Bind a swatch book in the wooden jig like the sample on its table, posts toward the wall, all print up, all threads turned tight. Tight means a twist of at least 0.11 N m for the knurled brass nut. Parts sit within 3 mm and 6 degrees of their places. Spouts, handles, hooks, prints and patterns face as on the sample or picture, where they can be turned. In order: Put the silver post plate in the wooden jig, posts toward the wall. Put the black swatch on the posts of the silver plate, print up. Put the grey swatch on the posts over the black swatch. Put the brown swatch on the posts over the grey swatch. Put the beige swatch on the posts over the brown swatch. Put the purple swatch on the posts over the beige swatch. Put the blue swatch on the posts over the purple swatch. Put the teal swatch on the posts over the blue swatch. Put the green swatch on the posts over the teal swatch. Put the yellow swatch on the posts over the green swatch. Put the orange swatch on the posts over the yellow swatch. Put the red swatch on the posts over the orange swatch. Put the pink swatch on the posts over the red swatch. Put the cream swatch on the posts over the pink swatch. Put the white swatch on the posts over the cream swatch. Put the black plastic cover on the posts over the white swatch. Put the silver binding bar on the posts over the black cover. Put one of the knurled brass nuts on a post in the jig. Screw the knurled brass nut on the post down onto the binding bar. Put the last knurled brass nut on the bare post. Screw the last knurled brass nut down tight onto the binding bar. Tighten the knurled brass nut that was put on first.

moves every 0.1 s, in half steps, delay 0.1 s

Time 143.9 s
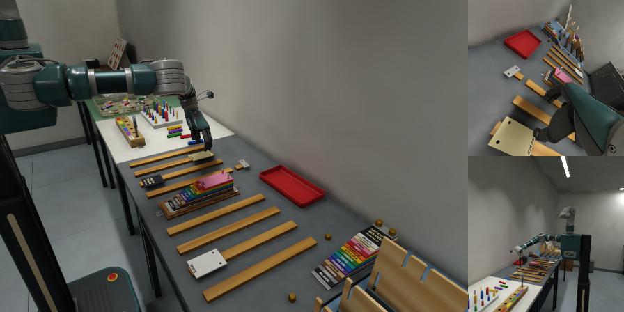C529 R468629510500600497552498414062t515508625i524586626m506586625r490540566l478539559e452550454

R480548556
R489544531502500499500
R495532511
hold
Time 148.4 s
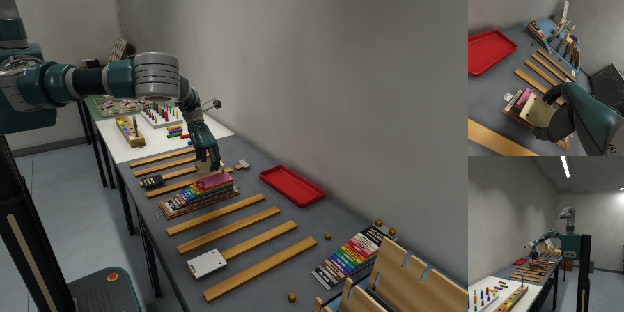C529 R479623458500600499552499415056t515511625i524582626m506582626r490541563l479539557e456538408

R503510479498500501500
hold
hold
hold
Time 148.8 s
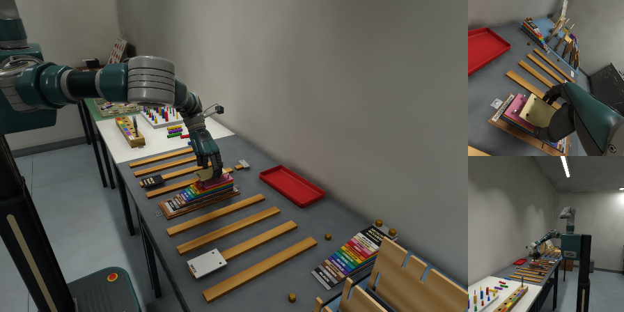C529 R481625452500600498552498414056t515511625i524582626m506582626r490541563l479539557e455539403

hold
R497500499
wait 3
R508498509
R520500516
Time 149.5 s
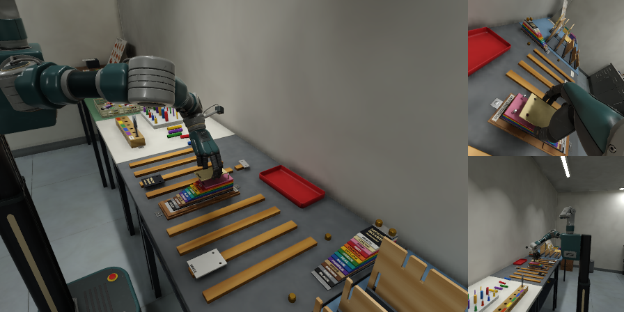C529 R481625452500600498552498414056t515511625i524582626m506582626r490541563l479539557e455539403

R522502519500498500500
R517504515
R508504509
R502504503
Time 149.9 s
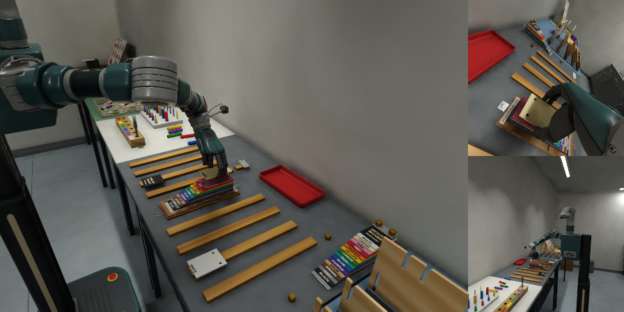C529 R484625455500600498552498415056t515511625i524582626m506582626r490541563l479539557e456540406

R498506501
R497510499
R496516501
R496522501
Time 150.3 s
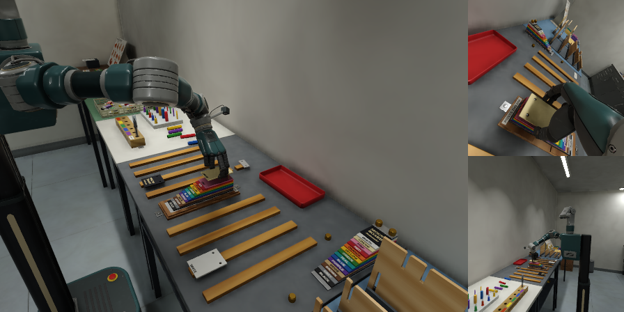C529 R485627456500600498552498415056t515511625i524582626m506582626r490541563l479539557e456541407

R498524501
R497522499t500501500
R497512499
Rt500499500i500501500m500501500
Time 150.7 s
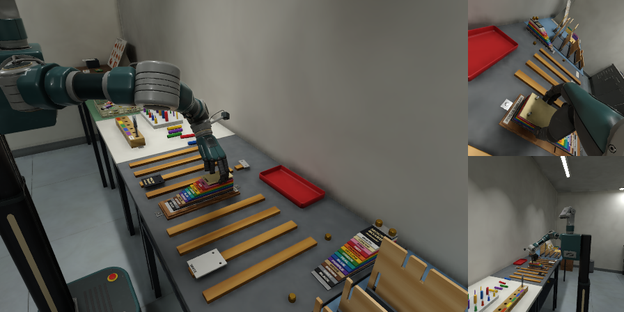C529 R485632455500600498552498415056t515511625i524582626m506582626r490541563l479539557e457543408

Rt500498500i500502500m500502500
Rt500498500i500503500m500503500
Rt500498500m500502500
Rt500499500m500502500r500500501l500500501
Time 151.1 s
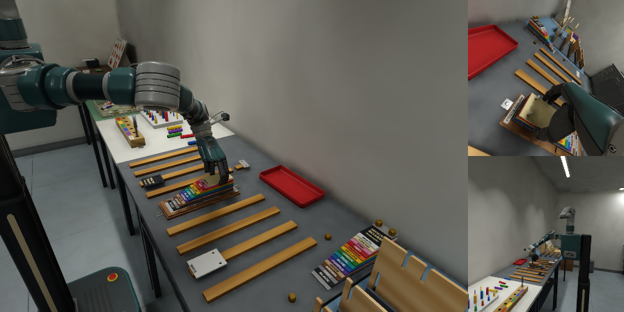C529 R485632455500600498552498415059t515510625i524584626m506584626r490541563l479539557e457543408

Rr500500502l500500502
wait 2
R497484495r500500501
R495470482
R495472446
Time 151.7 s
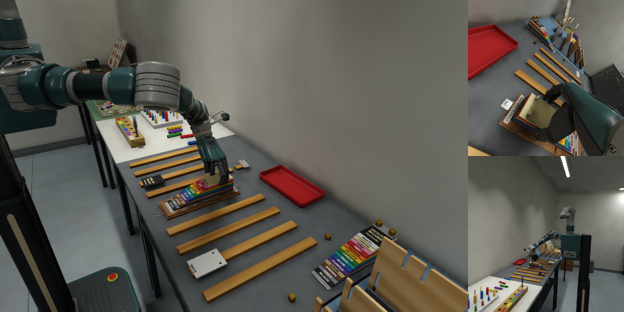C529 R485632455500600498552498415062t515509625i524585626m506586626r490541565l479539559e456543408

R494484411
R494494389
R493498385e453518389
R492500383e444526391
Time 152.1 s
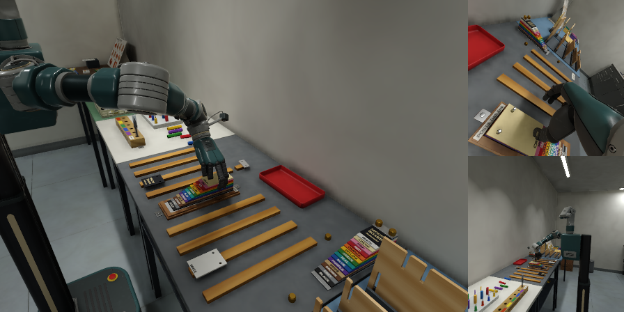C529 R485628440500600498552499415062t515509625i524585626m506586626r490540566l479539559e452541392

R492500383
R492498383
R492500383499502498500
R493500385
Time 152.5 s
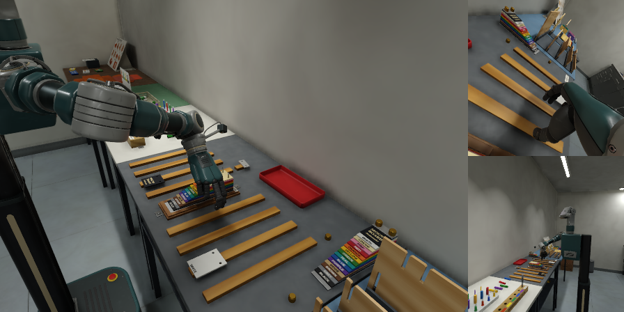C529 R484628416500600499552499415062t515509625i524585626m506586626r490540566l479539559e439545370

R493504387
R494510389
R493518392
R493530406
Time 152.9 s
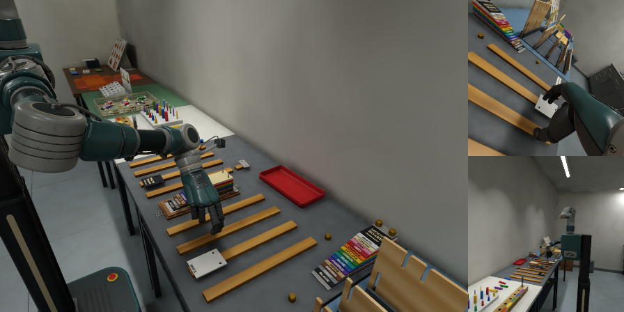C529 R483629392500600499552499414062t515509625i524585626m506586626r490540566l479539559e422550354

R494542425e467502479
R496540454e491494494
R497532481
R498516497
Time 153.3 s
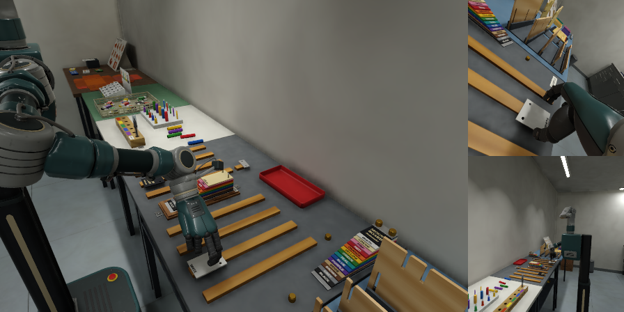C529 R482636377500600499552499414062t515509625i524585626m506586626r490540566l479539559e414551349

hold
hold
hold
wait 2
R499514506
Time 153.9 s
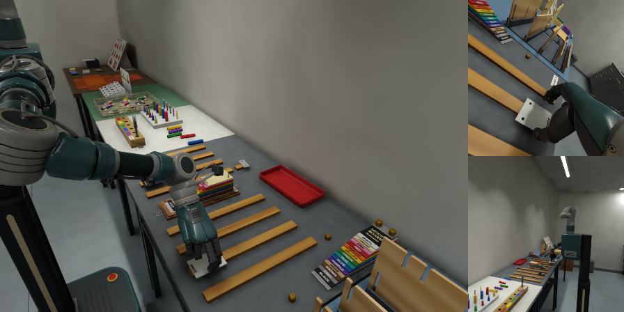C529 R482639376500600499552499414062t515509625i524585626m506586626r490540566l479539559e414550349

R500528507
R499534506
R497528502
R497516502
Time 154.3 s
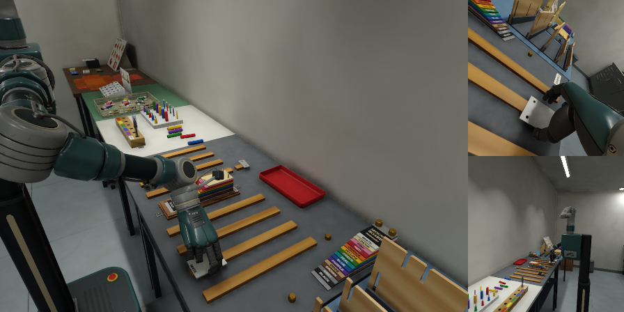C529 R483643377500600498552499414062t515509625i524585626m506586626r490540566l479539559e418550351

hold
R497498499
Rt500502500i500498500m500497500
Rt500504500i500496500m500495500
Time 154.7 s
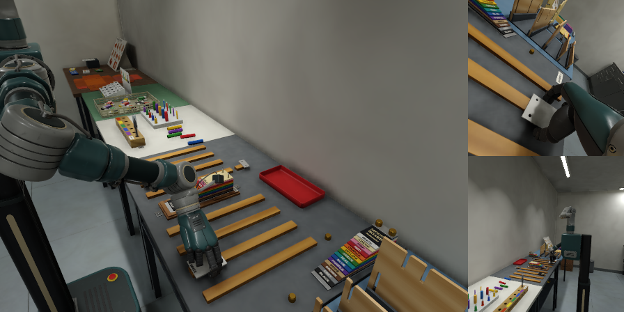C529 R482646377500600498552499414062t515509625i524585626m506586626r490540566l479539559e419550352

Ri500496500m500495500
Rt500504500i500496500m500496500
Rt500501500i500500499m500499500
Ri500501500r500500499l500500499
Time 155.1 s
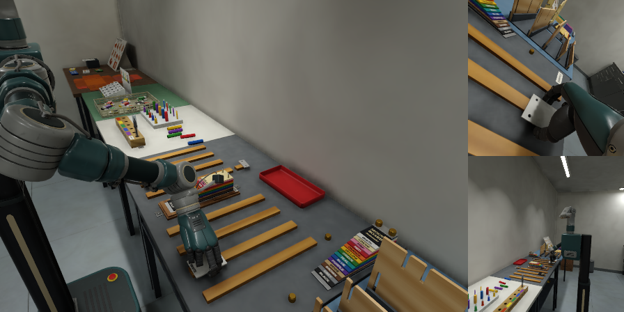C529 R482645377500600499552499414056t515511625i524582626m506581626r490540566l479539559e419550352

Rr500500498
Rt500502499i500499500
Rt500502500l501500499
hold
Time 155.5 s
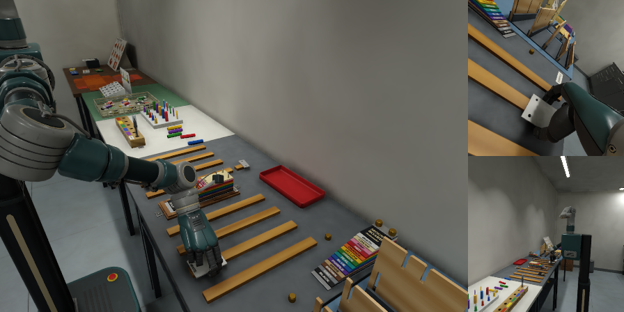C529 R482645377500600499552499414057t515511625i524583626m506582626r490540564l478539558e419550352

Rm500498499r500500499
R498496501t500503500
R498480501
R497458502
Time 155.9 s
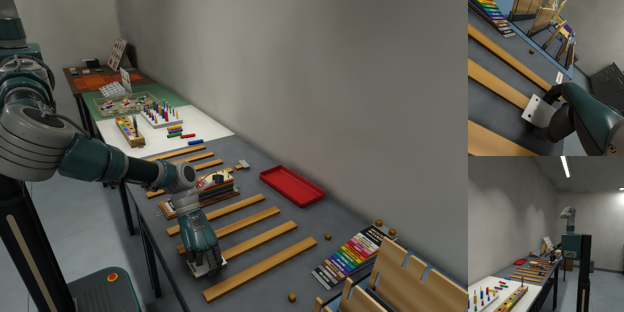C529 R482645377500600498552499414056t515510625i524582625m506581625r491540564l479539558e419550352

R495430511
R495414525
R498420554
R497438583
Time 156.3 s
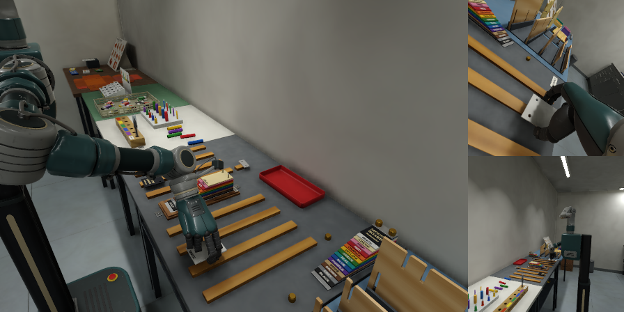C529 R482633379500600499551499414056t515511625i524582625m506581625r491540563l479539557e414550349

R498458606
R500472615
R497484619
R497492619
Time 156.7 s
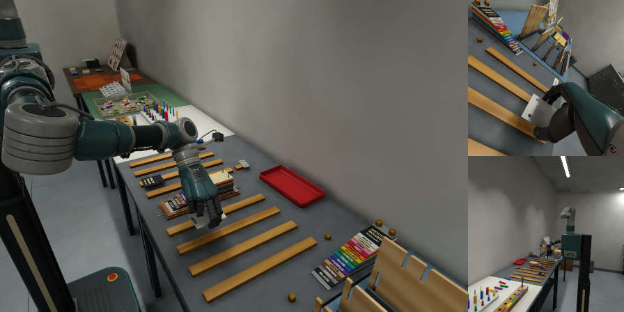C529 R482623398501600498552498414056t515511625i524582625m506581625r491540563l479539557e424549356

R496496620
R496498620
R496498620
R496498620
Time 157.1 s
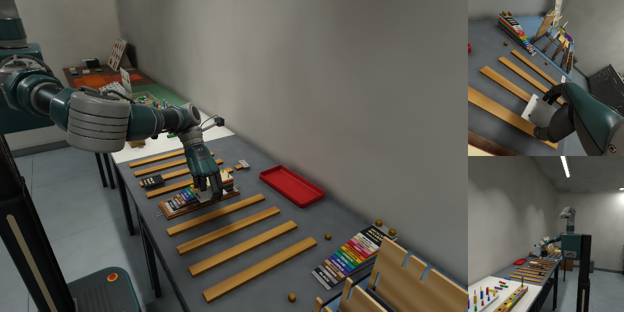C529 R482622422500600498552498414056t515511625i524582625m506581625r491540563l479539557e441548372

R495500616
R496502606e543500591
R496508582
R498510554
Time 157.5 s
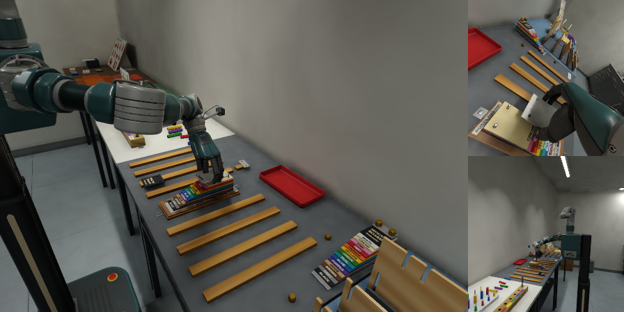C529 R482623446500600498552498414056t515511625i524582625m506581625r491540563l479539557e452549392

R497510524
hold
R497500499
hold
